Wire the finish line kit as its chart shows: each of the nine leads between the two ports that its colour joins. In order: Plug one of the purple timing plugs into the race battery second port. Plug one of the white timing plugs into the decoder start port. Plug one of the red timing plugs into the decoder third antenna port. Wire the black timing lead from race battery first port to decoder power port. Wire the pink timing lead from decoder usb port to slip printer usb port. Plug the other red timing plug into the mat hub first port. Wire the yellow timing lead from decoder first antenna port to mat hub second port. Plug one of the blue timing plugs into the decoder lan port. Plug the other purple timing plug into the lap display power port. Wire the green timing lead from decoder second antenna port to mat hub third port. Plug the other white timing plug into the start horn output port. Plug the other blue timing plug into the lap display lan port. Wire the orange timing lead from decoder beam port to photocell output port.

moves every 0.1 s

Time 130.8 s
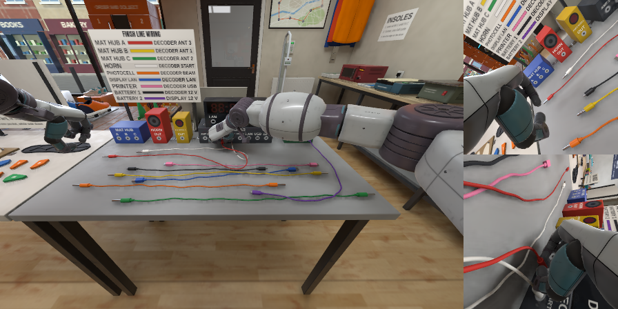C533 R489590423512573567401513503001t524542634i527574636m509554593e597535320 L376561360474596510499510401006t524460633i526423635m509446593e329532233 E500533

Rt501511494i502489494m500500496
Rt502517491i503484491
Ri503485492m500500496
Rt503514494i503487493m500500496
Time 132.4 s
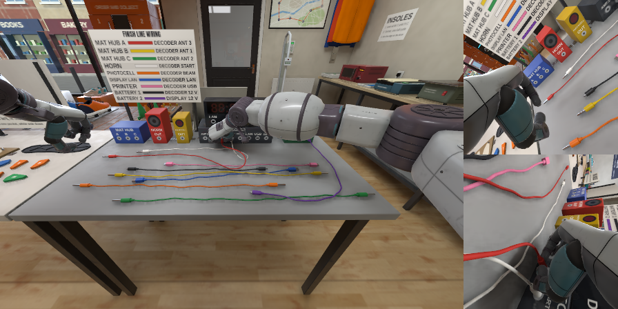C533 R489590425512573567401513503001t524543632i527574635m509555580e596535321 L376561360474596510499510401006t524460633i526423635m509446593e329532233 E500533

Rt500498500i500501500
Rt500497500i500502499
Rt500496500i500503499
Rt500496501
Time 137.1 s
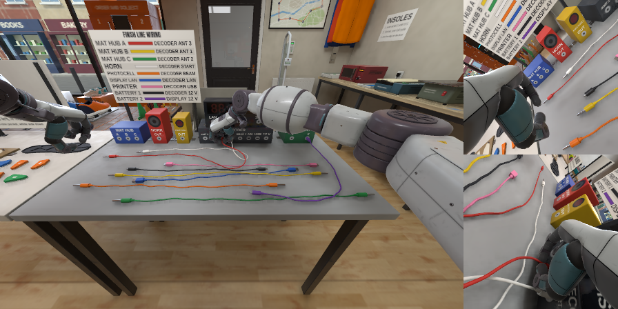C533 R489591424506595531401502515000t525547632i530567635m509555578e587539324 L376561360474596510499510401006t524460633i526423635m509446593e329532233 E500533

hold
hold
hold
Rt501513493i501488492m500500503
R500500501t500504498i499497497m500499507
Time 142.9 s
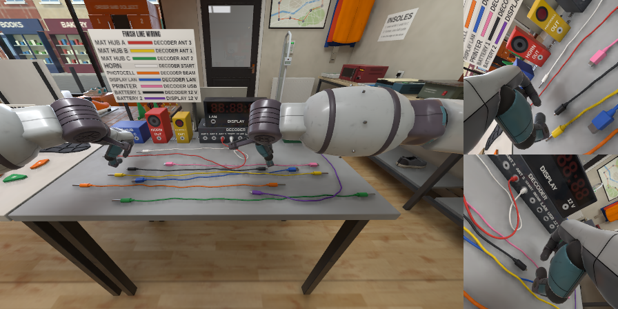C533 R536583373537593509501491600007t524539633i526577636m508555593e625525303 L395583373463592508499508400006t524461633i526423635m509446593e337530256 E500533

R490515502499502500500 L510516503500495500500
R488525502499502499500 L512526504500493500500
R490529502500502499500e485510511 L511529505501492500500
R493526501500502500500 L508528503
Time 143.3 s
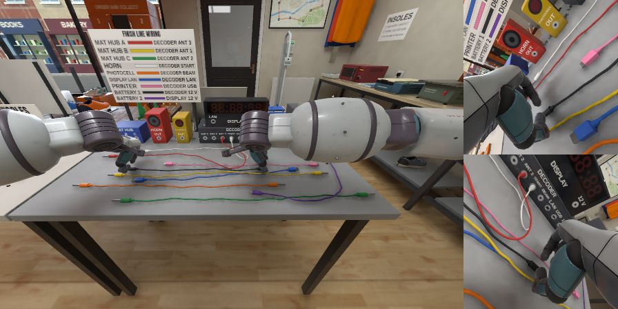C533 R532592373538592506504492600007t524539633i526577636m508555593e620529307 L399593374462592505508509401006t524461633i526423635m509446593e340532263 E500533

R497519500 L504520501500498500500
R499511499 L501511499
hold
Rt501499502
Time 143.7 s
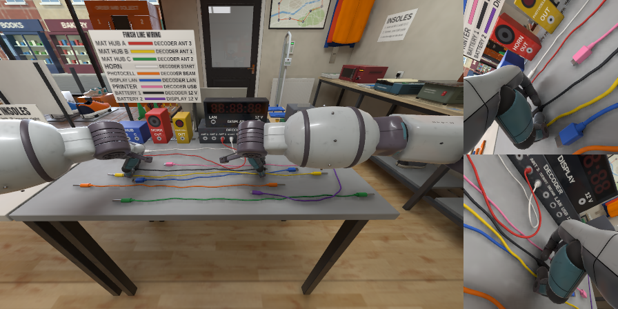C533 R531597374537593506505492600006t523540632i526577636m508555593e619532309 L400598374462592505510509401006t524460632i526423635m509446593e341534266 E500533

Rt501500502i500498500 Lt500499501i500501500
Rt502503502i501495500 Lt501496501i501505500
Rt502503501i501494500
Rt502503501i501494500 Li501505500
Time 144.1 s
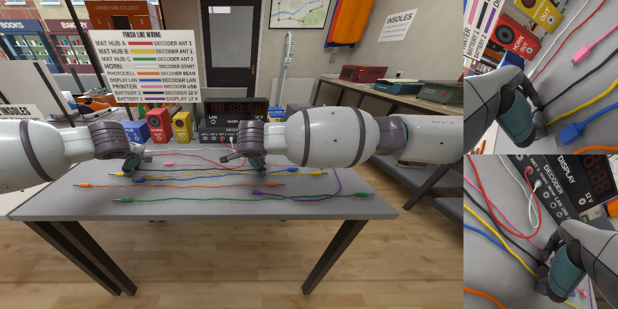C533 R531597374537593506505492600002t523541633i527573636m508555593e619532309 L400598374462593505510509401001t524458633i527426635m509446593e341534266 E500533

Rt501498501i500494500 Lt500497500i500501500
Rt501500500i500498499 Lt501499499i500502499m500500499
Rt502505498i501495497m500500497 Lt501496498i501505498m500500496
Rt502509497i501493496m501499496 Lt501493497i501508497
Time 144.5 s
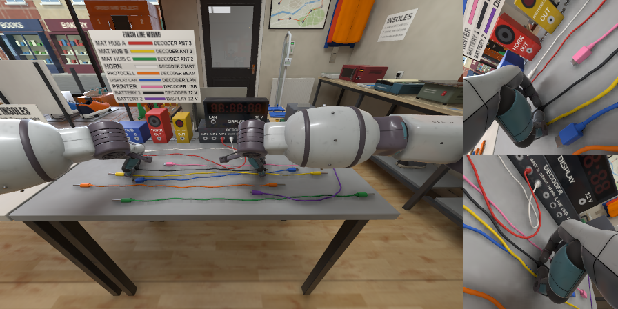C533 R531597374537593506505492600001t523541632i527570635m508555592e619532309 L400598374462593505510509401000t524457632i527427635m509446592e341534265 E500533

Rt502509497i501492496 Lt501493497m500500496
Rm500500496 Lm500500496
Rm500500496 Lm500500496
Rm500500496 Lm500500496
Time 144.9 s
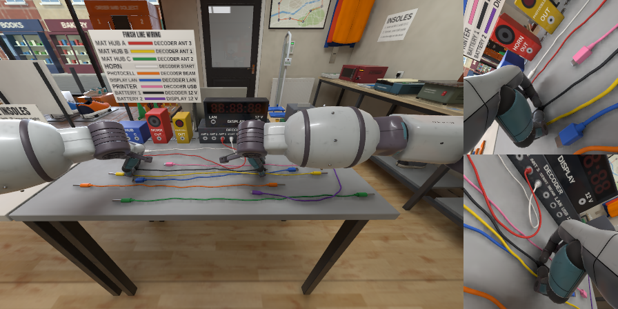C533 R531597374537593506505492600000t522541632i527570635m509554587e619532309 L400598374462593505510509401000t524456632i527428635m509446586e341534266 E500533

Rt503509497m500500496 Lt501493497m500500496
R501503501 L500502500
R501496501m500500496 L501495500i501508497m500500496
R501487500e501499499 L502486500e501492500
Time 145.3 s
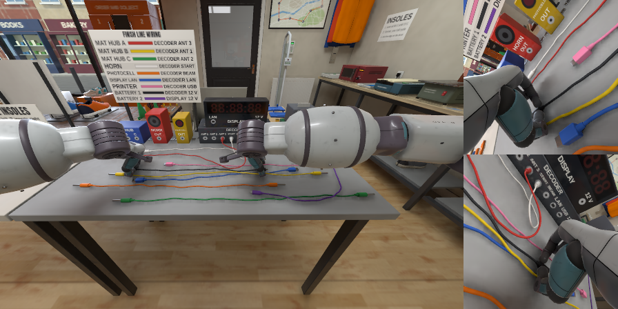C533 R531596374537593506505492600000t523541633i527570636m509554582e619531309 L400597374462593505510509401000t524456632i527428635m509446582e341534265 E500533

R501479499500496499500m500501497e505487495 L504478498t501494498i501507497m500499497e500489501
R501475497500491500500t502507498i501494497m500501498e510482491 L506475496t501496499i501505498
R501475496500486500500t501506498i501495497m500501498 L507477495t501497499i501504498m500499499
R502481496499483500500t501507498i501494497 L507480495
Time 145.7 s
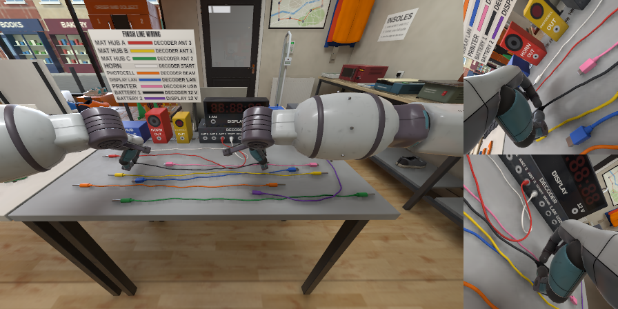C533 R531587373537592510493492599001t523542633i527570636m509555579e623526305 L403588373462593505510509401000t524457633i527428636m509445579e341530265 E500533

R503483497499481500500t501508497i501493496 L508483496500501500500m500500501
R504484497499481501500 L509484495500504500500
R505484497499481501500t502509496i502492496e523494479 L511484494500507500500
R507484499498481500500 L513484494500509500500
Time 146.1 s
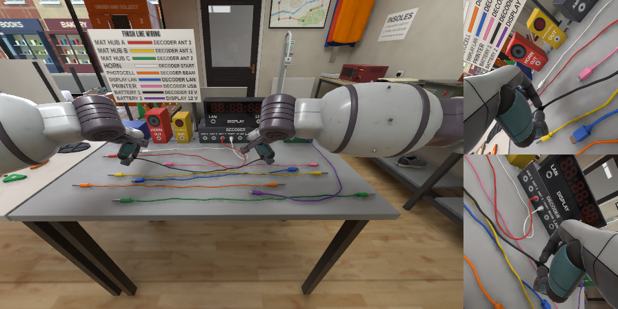C533 R532580372534592518466494594001t523542633i527570636m509556578e632524297 L406581371463592507504509401000t524457633i527428636m509445580e341528264 E500533

R510485503498481500500 L517486496499509500500
R515489506498481501500 L522489497499509500500
R520491511498481501500 L528491498500510500500e505494507
R524492514499481501500 L531491499500510500500e507491510
